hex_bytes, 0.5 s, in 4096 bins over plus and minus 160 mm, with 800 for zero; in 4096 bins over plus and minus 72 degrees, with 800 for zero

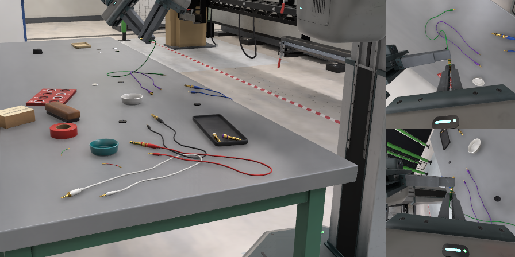R -135 244 1617, 64 63 -43, -64 75 15, 7. L -144 233 1571, -51 86 1, 77 47 -44, 5. Base. Camera 387, 0 32 95, 100 -1 0

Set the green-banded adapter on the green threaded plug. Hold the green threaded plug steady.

800800800800800800FF4800800800800800809D3A800800800
